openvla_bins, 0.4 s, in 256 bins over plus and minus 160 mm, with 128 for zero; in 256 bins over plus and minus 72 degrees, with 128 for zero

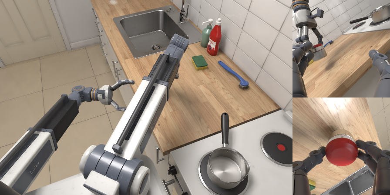R 81 -98 1056, -18 44 88, -95 -30 -5, 54, tips 0 -36 145, 12 34 146, -12 35 146. L -75 -8 1002, 99 3 -12, -5 99 -12, 110, tips 0 64 146, 12 -63 146, -12 -63 147. Camera 1755, -4 -66 -75

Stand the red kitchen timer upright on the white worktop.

129 125 159 118 138 109 78 128 128 128 128 128 128 128 128 128 128 128 128 128 128 128 222 128 128 128 128 128 128 128 128 128
